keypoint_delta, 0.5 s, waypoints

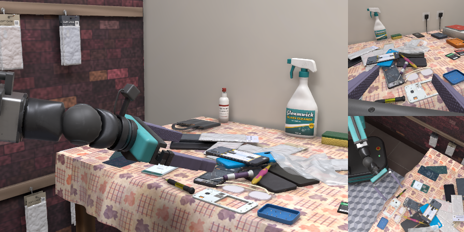R 39 266 899, 77 34 54, 49 23 -84, 128. Camera 376, 0 21 98, 100 0 0

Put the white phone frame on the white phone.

R561499487428605458450538557
